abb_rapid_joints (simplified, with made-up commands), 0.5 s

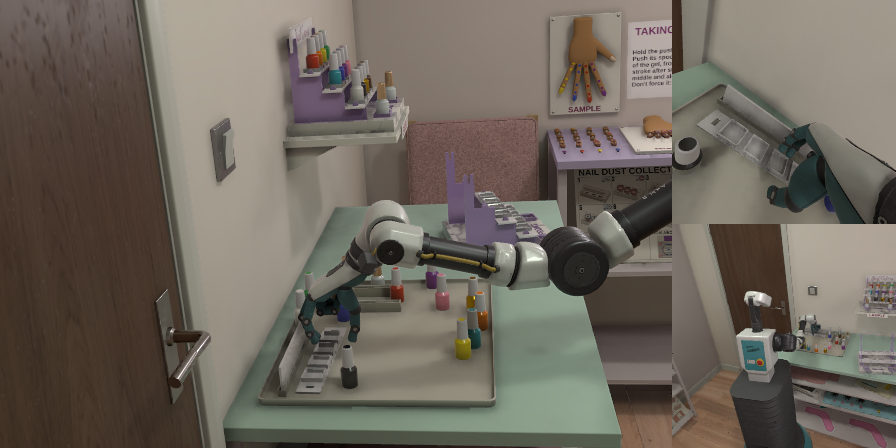R joints 62 -3 52 -10 -71 13, 736 -224 41, 0 1 -100, 98 -20 0, 50, tips 15 14 124, 23 79 125, 6 79 126, -10 40 66, -21 39 59. Torso joints 248. Base. Camera 694 1136 691, 1 -95 -31, -100 1 -8
MoveAbsJ [61.9,-2.7,52.4,-9.7,-71.0,13.3], v10, fine, tool0;
g_MoveTo 49.9;
Set_thumb [14.6,14.4,124.5];
Set_index [23.4,79.0,125.3];
Set_middle [6.0,79.4,125.7];
Set_ring [-10.0,40.3,66.4];
Set_little [-21.2,39.0,59.2];
Set_torso [247.7];
Set_base [0.0,0.0,0.0];

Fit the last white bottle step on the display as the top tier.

MoveAbsJ [60.6,-2.8,52.4,-10.7,-69.8,13.8], v30, fine, tool0;
Set_thumb [14.7,13.6,124.5];
Set_index [23.4,79.2,125.3];
Set_middle [6.0,79.7,125.7];
Set_ring [-10.0,40.5,65.9];
Set_little [-21.0,39.4,58.9];
